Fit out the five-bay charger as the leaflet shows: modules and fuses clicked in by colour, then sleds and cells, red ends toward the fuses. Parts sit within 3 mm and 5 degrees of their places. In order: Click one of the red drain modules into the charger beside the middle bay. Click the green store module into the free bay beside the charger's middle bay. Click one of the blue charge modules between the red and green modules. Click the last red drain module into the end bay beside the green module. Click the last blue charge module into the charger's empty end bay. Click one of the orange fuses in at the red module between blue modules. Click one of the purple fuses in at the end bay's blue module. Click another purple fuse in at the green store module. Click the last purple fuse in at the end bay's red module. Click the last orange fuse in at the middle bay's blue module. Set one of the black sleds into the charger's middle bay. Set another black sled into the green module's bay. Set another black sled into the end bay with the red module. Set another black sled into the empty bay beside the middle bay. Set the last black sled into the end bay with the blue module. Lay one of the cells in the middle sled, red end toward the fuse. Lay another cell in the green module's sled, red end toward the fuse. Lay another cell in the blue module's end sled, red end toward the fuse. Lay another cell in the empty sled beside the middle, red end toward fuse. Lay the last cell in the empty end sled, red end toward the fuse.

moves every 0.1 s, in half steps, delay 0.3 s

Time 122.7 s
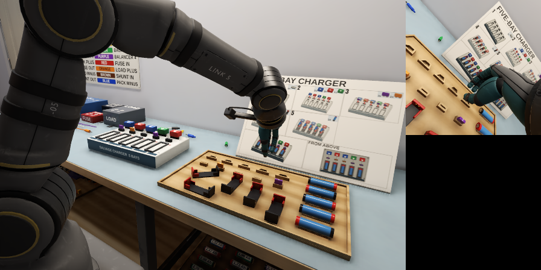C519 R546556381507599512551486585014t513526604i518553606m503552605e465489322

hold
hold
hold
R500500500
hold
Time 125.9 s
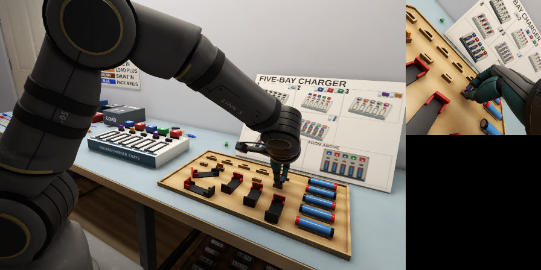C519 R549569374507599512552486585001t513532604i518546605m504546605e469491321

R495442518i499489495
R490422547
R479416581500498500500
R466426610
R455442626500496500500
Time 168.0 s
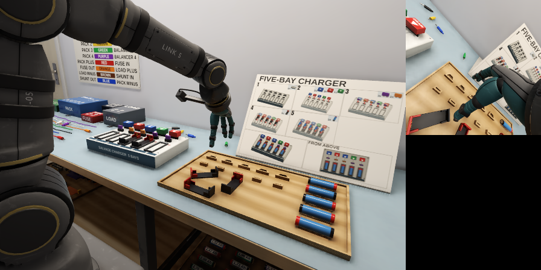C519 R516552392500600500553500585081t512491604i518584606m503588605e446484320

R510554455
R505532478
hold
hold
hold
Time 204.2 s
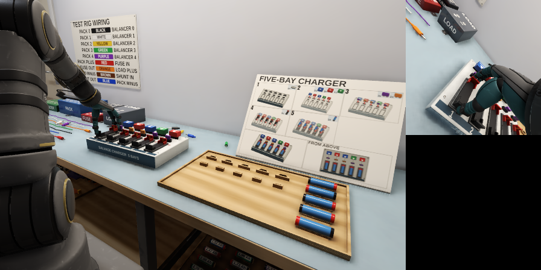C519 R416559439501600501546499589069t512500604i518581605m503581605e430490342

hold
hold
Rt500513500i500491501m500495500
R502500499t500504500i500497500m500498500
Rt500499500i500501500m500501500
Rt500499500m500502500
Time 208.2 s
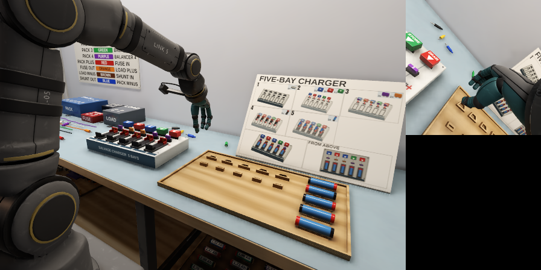C519 R505550415500600501549499587029t513518604i518560606m503560605e449486330

R627498401
R623500396499502498500
R619502392
R614504387
R611508384498502501500
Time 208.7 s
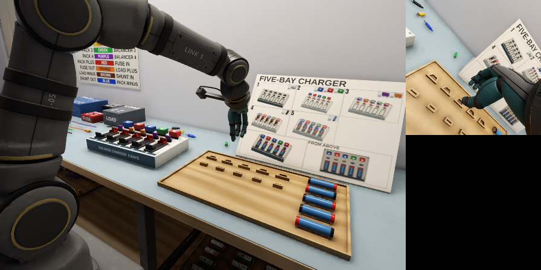C519 R530549397500600501550499586029t513518604i518560606m503560605e456488331

R607514382e563526505
R604524379
R595540380500502500500
R586554385
R567568408
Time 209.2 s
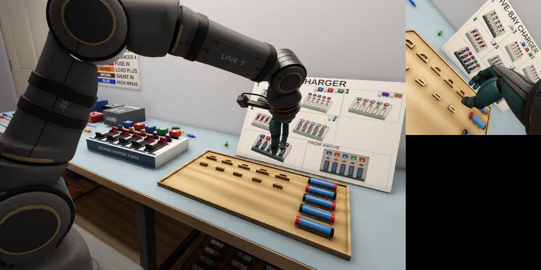C519 R551551376500600500551500586029t513518604i518560606m503560605e468492331

R545572436500502500500
R524554466
R510532484
hold
hold
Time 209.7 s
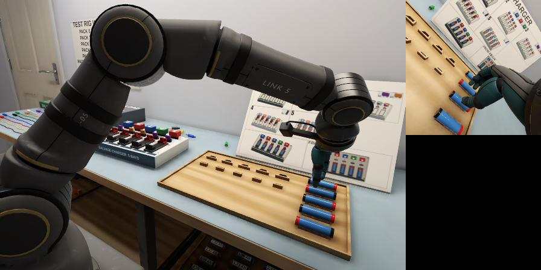C519 R565562357500600500552500585029t513518604i518560606m503560605e479498329

hold
hold
hold
hold
R499500503
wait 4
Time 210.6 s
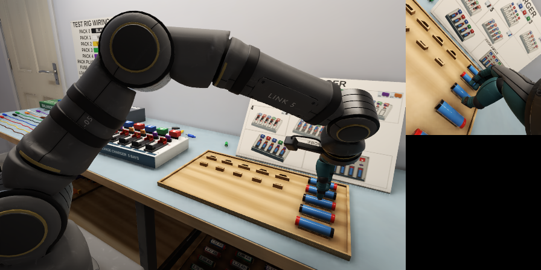C519 R566564356500600500552500585029t513518604i518560606m503560605e479498329

R500510500
R502520499
R503530501
R503534501
R500530500
R500524500
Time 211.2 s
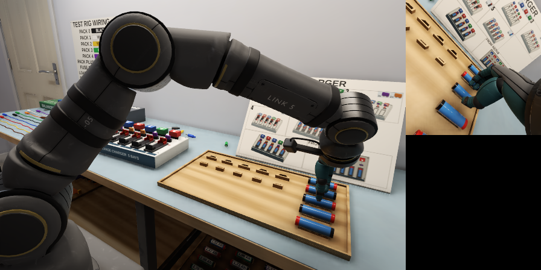C519 R566567356500600500552500585029t513518604i518560606m503560605e480499329

hold
hold
hold
hold
Rt500503500i500496500m500497500
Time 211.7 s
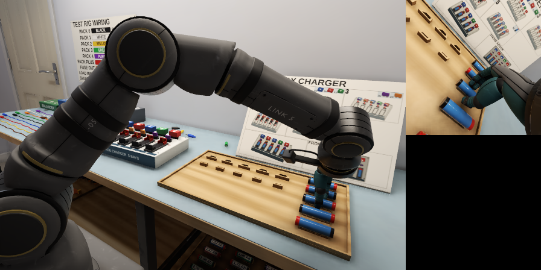C519 R566571356500600500552500585029t513518604i518560606m503560605e481500329

Rt500508500i500491500m500492500
Rt500503500i500496500m500498500
Rt500507499i500495499m500498500
Rt500503500i500495500m500496500
Rt500504500
Rt500498500i499500500m500495500
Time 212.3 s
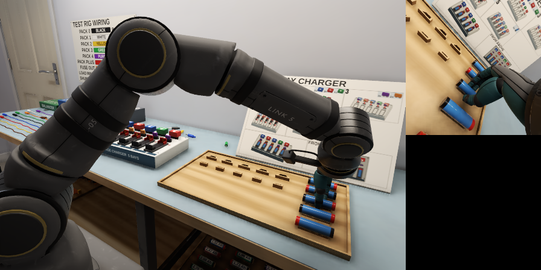C519 R566571356500600500552500585019t513523604i518554605m503556605e481500329

Rt500503499i499496498m500499499
Rt501509497i499493497m500498498
Rt501515496i500490497m501497498
R500496500t501515495i500490497
R498478501m500496499
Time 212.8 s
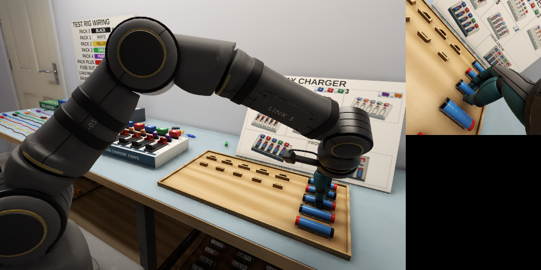C519 R566571356500600500552500585015t513525604i517552605m503553605e481500329

R495454503500496500500
R477422513499486498500
R455402526499472498500t502513496
R423404544499460498500
R397420559499454498500
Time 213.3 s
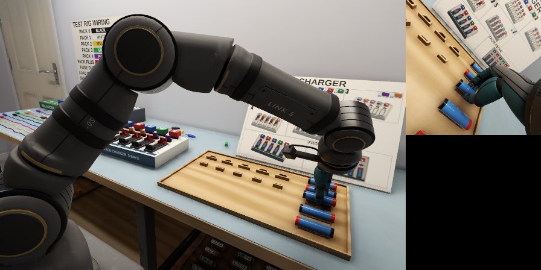C519 R565566356500600500551500586013t512527604i518552605m503553605e479498329

R379444567499450498500
R368460573498450496500
R363476575499448498500
R362486578499448498500
R361494576499448498500
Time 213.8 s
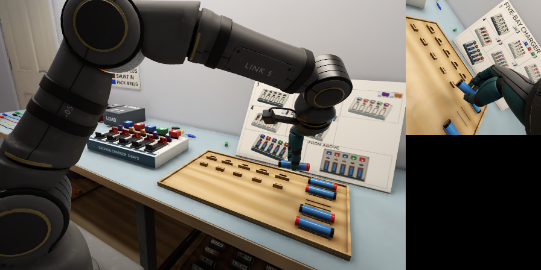C519 R547551367502600500525500597013t513526604i518552605m503553605e467491327

R361496576499448498500
R361498576501448497500
R359498577501448497500
R361500576501448497500
R361500576501450497500
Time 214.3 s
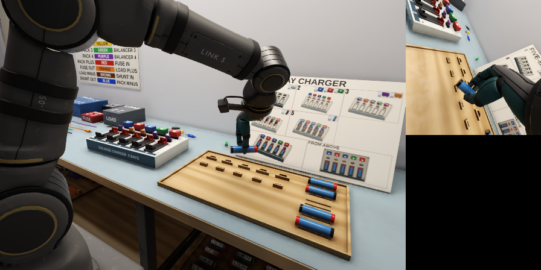C519 R521550382504600500491500600013t513526604i518552605m503553605e455486324

R361500576502450499500
R361500576502450499500
R361500576502448499500
R363500575502448499500
R363498575502448499500
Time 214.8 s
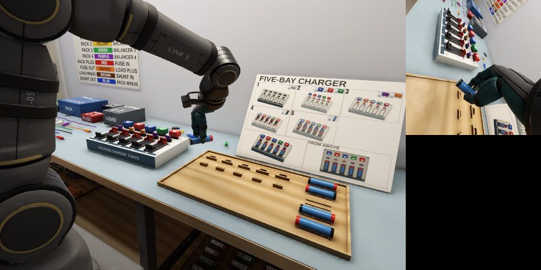C519 R494550396506600503458500591013t513526604i518552605m503553605e448484323

R363500575502450499500
R361500576502450499500
R361500576502450499500
R361502576504448498500
R367506573504450498500
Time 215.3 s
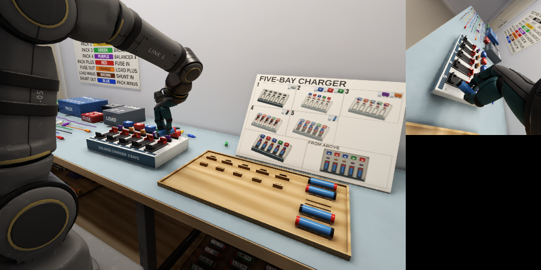C519 R468550411506600505430500572013t513526604i518552605m503553605e447485327

R387520561504458500500
R414530548503468501500
R450528529
R476518514
hold
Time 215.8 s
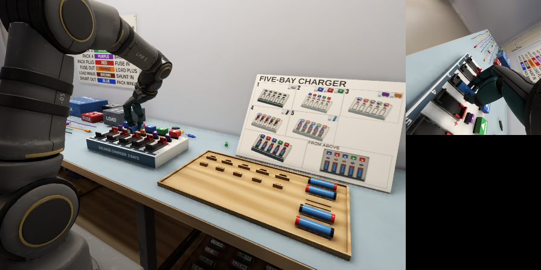C519 R444552424505600508412500547013t513527604i518551605m503553605e449488337

hold
R500500500
hold
hold
R503502501500504500500
R501504502500508500500
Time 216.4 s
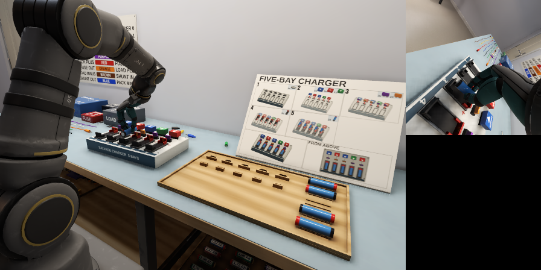C519 R440554426504599509410500544013t513527604i518551605m503553605e449489339

R500508500t501513496i499490497m501495498
R498508496500506500500
R499506494
R498504492
R499504494
R501504497498500501500
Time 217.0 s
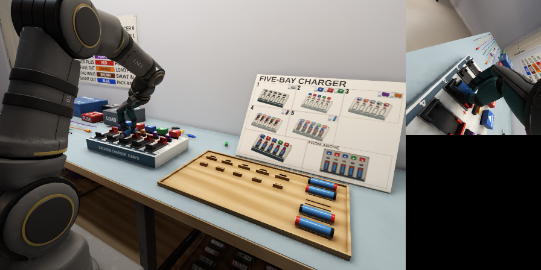C519 R440556426505600509412500547012t513527604i517551605m504552605e449488338

R502506499495500503500
R503510501493500503500
R504514505489500505500
R505518506487500506500
R504518505488500508500
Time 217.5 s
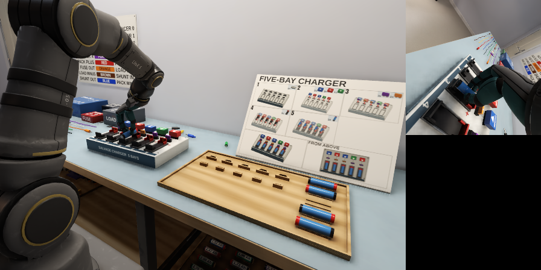C519 R440557425504600507412500547012t512527604i517551605m504552605e449489339

R503516505490500507500
hold
hold
hold
hold
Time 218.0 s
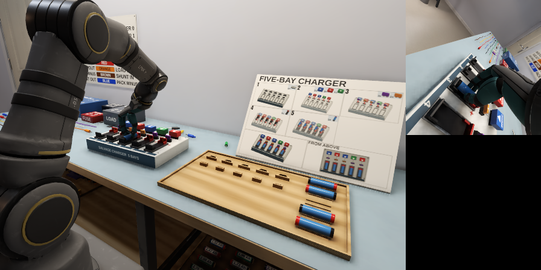C519 R440560426500600500412500547012t513527604i517551605m504552605e451491343

Rt501510497i500493498m500497499
Rt500504499i500497499m500499499
Rt500499500i500501500m500501500
Rt500499500i500501500m500501500
R502500499t500498500i500502500m500502500
Rt500498500i500503500m500503500
Rt500494500i500508500m500506500
Rt500493500m500506500
Rt500496500
Rt500498500
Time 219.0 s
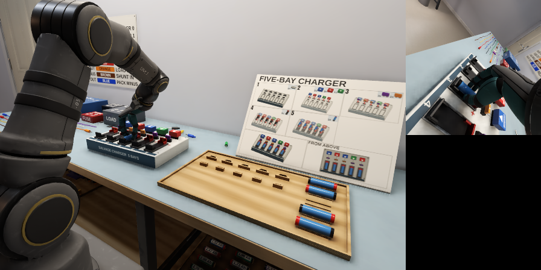C519 R440560426499600499412500547020t512523604i518555606m504556605e451491343

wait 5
R502492499
R502484499
R502468499
R505456497500502500500
R531446487500510500500
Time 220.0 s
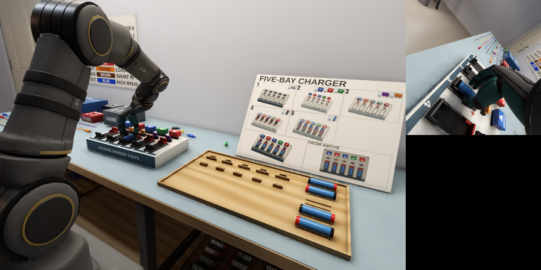C519 R440560426499600499412500547030t512518604i518561606m504560605e451491343

R562446472500520500500
R599460457500532500500
R624476444500540500500
R639488437500546500500
R645496432500550500500
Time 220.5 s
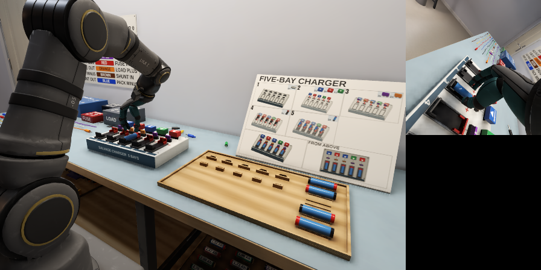C519 R445552424500600500415500552030t512518604i518561606m504560605e450488338

R647498431500550500500
R648500433500550500500
R648500433499550498500
R648500433499552498500
R648500433499552498500
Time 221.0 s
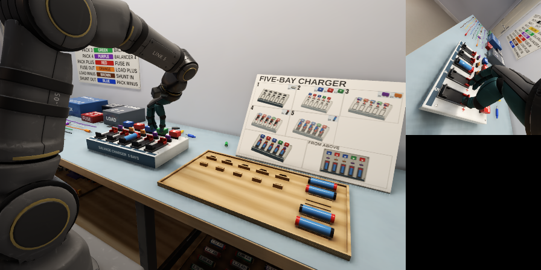C519 R471550412499600500435499576030t512518604i518561606m504560605e451486329

R648498433500552500500
R648500433500550500500
R647500431500550500500
R647500431499550498500
R647500431499550498500
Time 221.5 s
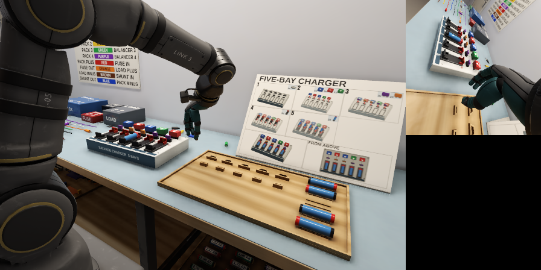C519 R500550399500600500464499593030t512518604i518561606m504560605e454486327

R648500433499550498500
R648500433500552500500
R648504433500552500500
R648506433499552498500e562536519
R646514434499550498500e567542519
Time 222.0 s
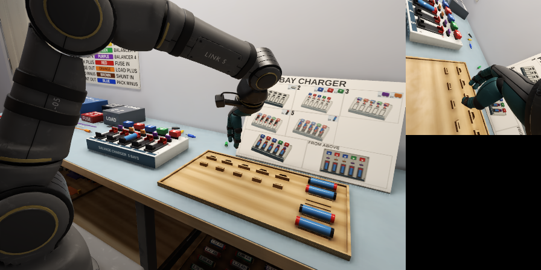C519 R528550386500600500496500600030t512518604i518561606m504560605e463489329

R644522435499550498500
R640538437499550498500
R631556439499550498500
R602570453499542498500
R569574469499532498500
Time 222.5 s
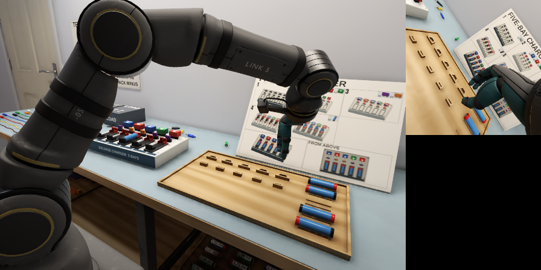C519 R555552374499600500530500595030t512518604i518561606m504560605e476497332

R537556484499520498500
hold
R505514497
hold
hold
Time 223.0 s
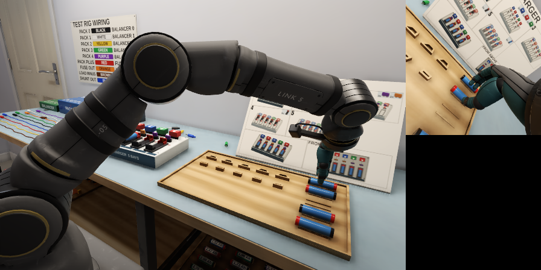C519 R572564366500600500551500586030t512518604i518561606m504560605e484504333

hold
R499510503
R499520503
R501530502
R501532502
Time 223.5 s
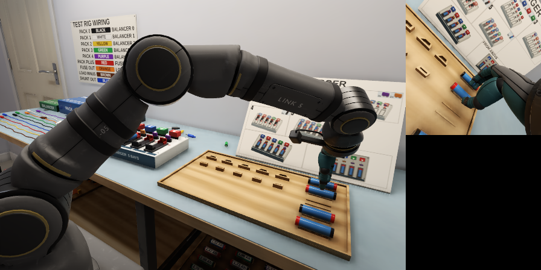C519 R572565366500600500552500585030t512518604i518561606m504560605e485504333

R503528501
R500522500
R500514500
hold
hold
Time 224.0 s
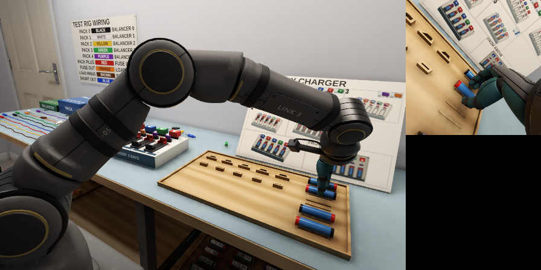C519 R572570366500600500552500585030t512518604i518561606m504560605e486506333

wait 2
Rt500506500i500493499m500495500
Rt500511500i500488499m500490500
Rt501503500i500497499m499500500
Rt501507499i500495499m500499500
Rt500498500i500501500m500497500
